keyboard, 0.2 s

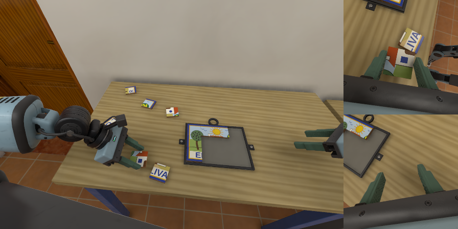R 421 414 280, -39 76 52, 81 1 59, 64. L -108 458 244, 64 77 -2, -4 0 -100, 54. Base. Head 14 47. Camera 521, 0 73 68, 100 0 0

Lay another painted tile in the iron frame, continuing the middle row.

L> d43 r6 w13 x9
